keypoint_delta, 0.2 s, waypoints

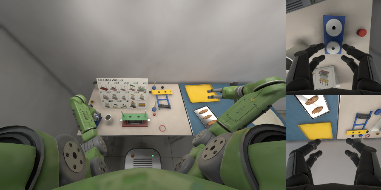R 463 497 341, -2 87 50, -100 -2 -1, 65, tips 18 -40 146, 18 41 147, -18 41 146, -18 -41 146. L -407 771 300, 0 100 0, -96 0 26, 45, tips 18 31 147, 18 -31 147, -18 -31 147, -18 31 147. Base. Camera 1676, 0 83 56, 100 0 0

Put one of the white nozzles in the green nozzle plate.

R500500500504500500495500500t500500500m500501500r500500500 L500509499505501499496501501t500500500i500500500m500500500r500500500 B500500500
